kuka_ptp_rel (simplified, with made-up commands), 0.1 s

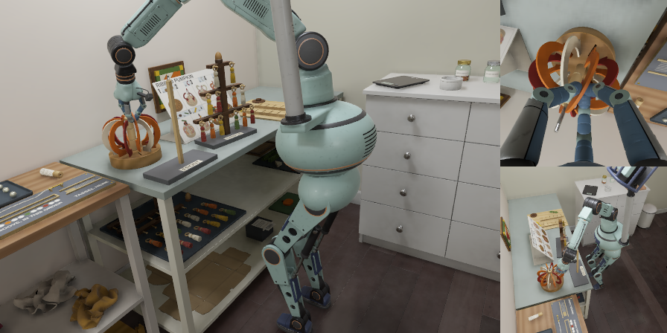R joints -40 39 85 -33 49 -6, 500 325 948, 29 -18 -94, 40 92 -6, 1, tips 0 -11 147, 5 5 146, -6 5 146. Torso joints 288. Base. Camera -587 1119 1283, 54 -74 -40, -82 -57 -7

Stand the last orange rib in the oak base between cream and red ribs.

PTP_REL {A1 0.07, A2 0.23, A3 0.03, A4 -0.12, A5 -0.24, A6 0.12}
GRIP(10.3)
